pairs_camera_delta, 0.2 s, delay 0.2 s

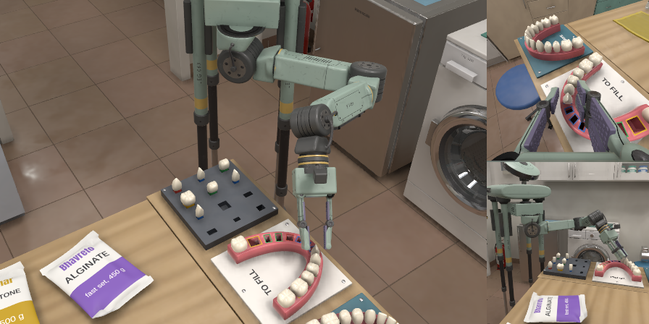R 149 160 1139, 3 99 -11, -100 2 -4, 31. Base. Camera 933, 1 -75 -66

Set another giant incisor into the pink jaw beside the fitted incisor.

position x=-71 y=-44 z=+7 rotation rx=+0.0 ry=-5.9 rz=-5.4 | base forward=+0 left=+0 turn_left=+0.0
